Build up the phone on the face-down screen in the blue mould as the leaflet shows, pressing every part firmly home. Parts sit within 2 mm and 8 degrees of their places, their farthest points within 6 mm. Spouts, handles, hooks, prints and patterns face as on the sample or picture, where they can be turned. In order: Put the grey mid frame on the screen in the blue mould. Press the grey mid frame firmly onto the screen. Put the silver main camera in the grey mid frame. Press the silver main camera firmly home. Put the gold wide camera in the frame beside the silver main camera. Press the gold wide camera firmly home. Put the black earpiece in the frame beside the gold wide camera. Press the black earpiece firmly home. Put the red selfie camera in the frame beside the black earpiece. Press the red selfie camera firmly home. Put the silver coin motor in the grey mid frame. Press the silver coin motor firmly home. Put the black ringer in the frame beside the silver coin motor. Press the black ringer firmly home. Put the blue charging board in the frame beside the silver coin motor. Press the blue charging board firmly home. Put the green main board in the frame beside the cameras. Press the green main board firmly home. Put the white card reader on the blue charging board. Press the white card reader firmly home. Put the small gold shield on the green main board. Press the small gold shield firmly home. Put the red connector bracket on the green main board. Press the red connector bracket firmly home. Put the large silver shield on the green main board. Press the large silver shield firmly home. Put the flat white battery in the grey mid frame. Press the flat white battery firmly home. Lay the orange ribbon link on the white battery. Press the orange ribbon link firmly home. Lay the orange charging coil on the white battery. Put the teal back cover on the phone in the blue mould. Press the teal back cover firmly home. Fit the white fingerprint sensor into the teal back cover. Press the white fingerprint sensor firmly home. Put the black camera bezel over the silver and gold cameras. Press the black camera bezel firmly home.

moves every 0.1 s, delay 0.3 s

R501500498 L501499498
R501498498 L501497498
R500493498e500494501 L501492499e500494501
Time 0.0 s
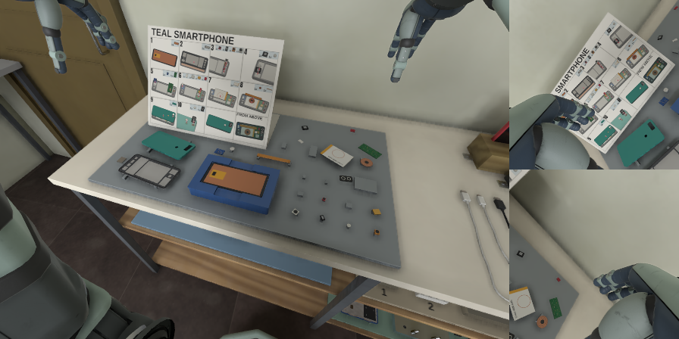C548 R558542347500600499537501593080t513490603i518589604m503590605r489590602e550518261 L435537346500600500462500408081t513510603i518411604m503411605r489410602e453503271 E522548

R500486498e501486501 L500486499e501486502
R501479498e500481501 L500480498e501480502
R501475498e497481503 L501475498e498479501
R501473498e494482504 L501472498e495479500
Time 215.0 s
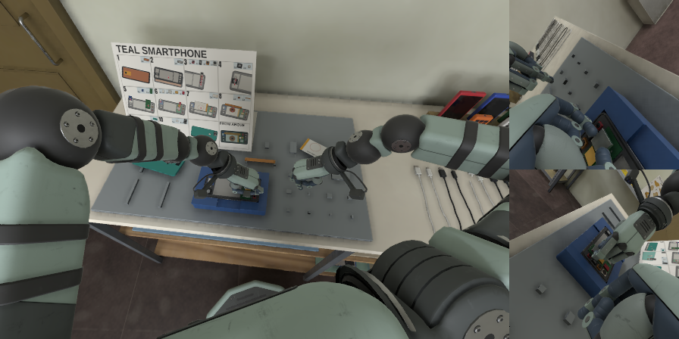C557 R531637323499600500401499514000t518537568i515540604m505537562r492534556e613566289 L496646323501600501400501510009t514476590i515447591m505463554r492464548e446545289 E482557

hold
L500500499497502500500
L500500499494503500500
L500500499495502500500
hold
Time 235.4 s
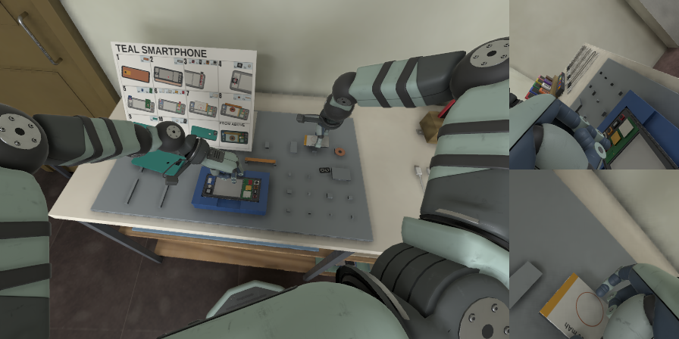C557 R550645369493597475519526595033t512508594i513570594m506538553r492536547e580547314 L485634328524597498404524512000t518463567i514460604m505464563r492466556e428548288 E482557

R476496484503470504500 L454500510501498508500
R476495485503470504500 L457502509501499507500
R477496485503469504500 L462504508501499506500
R478497485503470504500 L472506506500499505500
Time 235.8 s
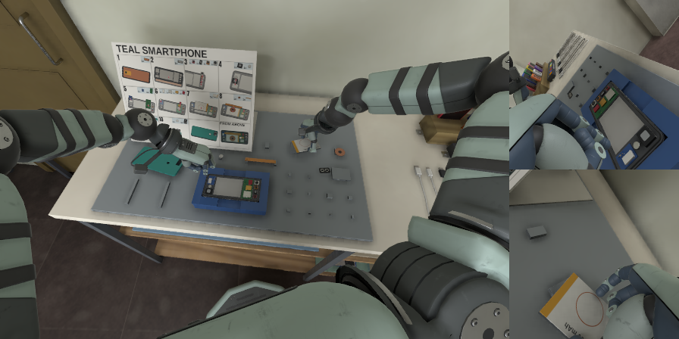C557 R540643363496598478477520595033t512508594i513570594m506538553r492536547e587547311 L465633333512599499401512510000t518463567i514460604m505464563r492466556e423546285 E482557

R479498485503470504500 L481508504
R479498486502469504500 L489506501500500502500
R479498486502469503500 L495503499
R478497486502469502500e486502509
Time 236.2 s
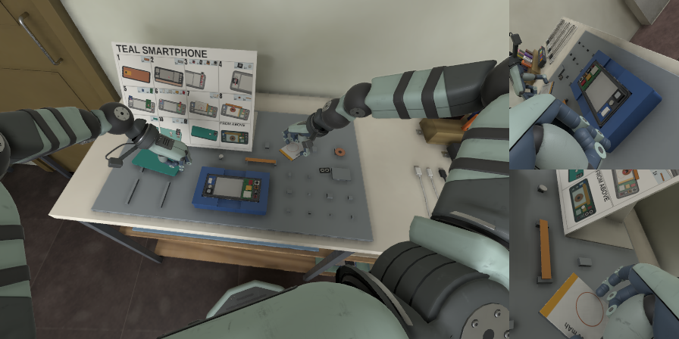C557 R530642358500598482436514576033t512508594i513570594m506538553r492536547e588547310 L449635337503600500400503508000t518463567i514460604m505464563r492466556e420548285 E482557

R479498486502469502500
R479498486501469502500
R479498487501470502500
R478499486501470502500
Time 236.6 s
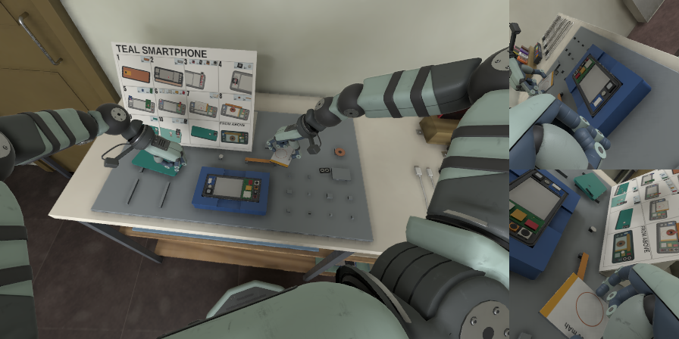C557 R521641352503599485408508539033t512508594i513570594m506538553r492536547e584547313 L446637338501600500400501508000t518463567i515460604m505464563r492466556e419550285 E482557

R479499486501470501500
R479499486500469501500
R479499486500469501500
R478500485500469501500
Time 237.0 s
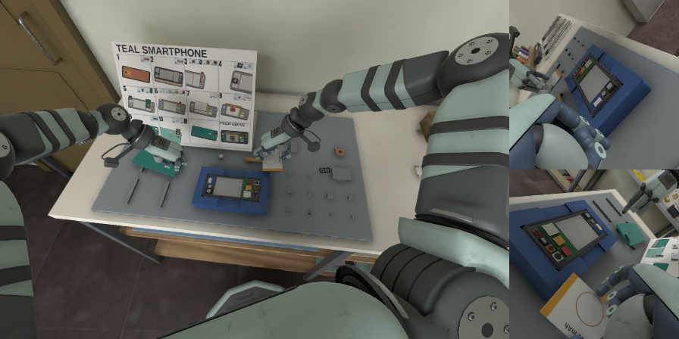C557 R512641347505599489400505495033t512508594i513570594m506538553r492536547e574547317 L446637338501600500400501508000t518463567i514460604m505464563r492466556e419550285 E482557

R477500485500470500500
R477500485500470500500
R477500485499470500500
R476501484499469499500
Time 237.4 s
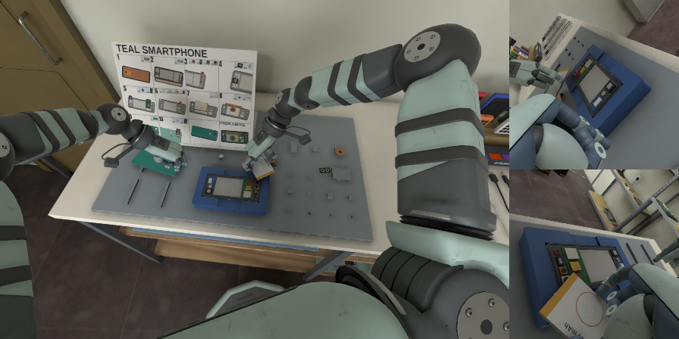C557 R503641341508599492413503450033t512508594i513570594m506538553r492536547e559546321 L446637338501600500400501508000t518463567i514460604m505464563r492466556e420550285 E482557

R475501484499469499500
R476502484499471499500
R477503484499474499500
R480504487499479499500
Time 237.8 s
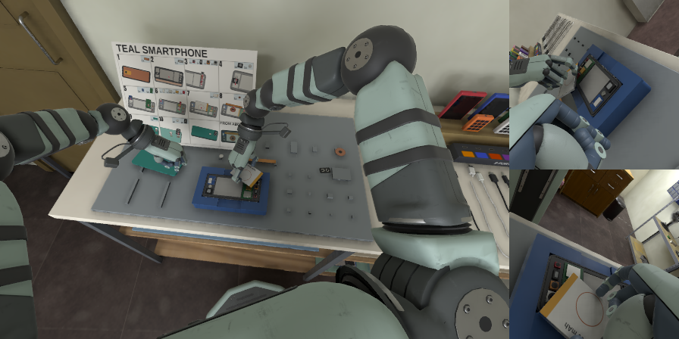C557 R493641335512599495445502417033t512508594i513570594m506538553r492536547e539547321 L446637338501600500400501508000t518463567i514460604m505464563r492466556e420550285 E482557

R486505490499484499500
R492504494500490499500
R498502497500495500500
hold
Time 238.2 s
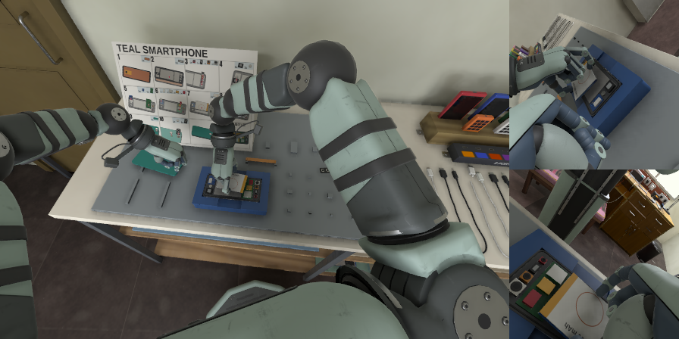C557 R483643329514599498480501402033t512508594i513570594m506538553r492536547e522550317 L446637338501600500400501508000t518463567i514460604m505464563r492466556e420550285 E482557

hold
hold
hold
L501499499
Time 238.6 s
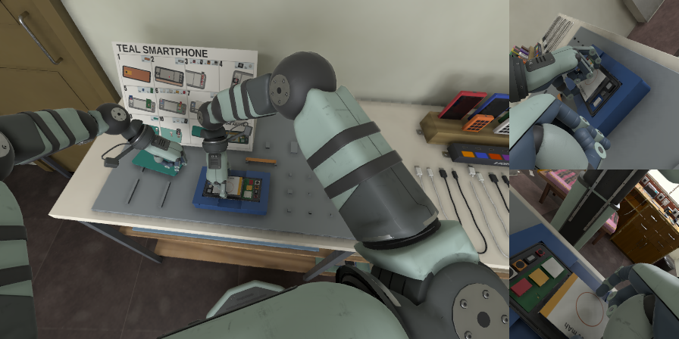C557 R481644328515599499490500400033t512508594i513570594m506538553r492536547e517552316 L446637338502600500400501508000t518463567i515460604m505464563r492466556e420550285 E482557

R502499499 L502499499
L503499499
hold
hold
hold
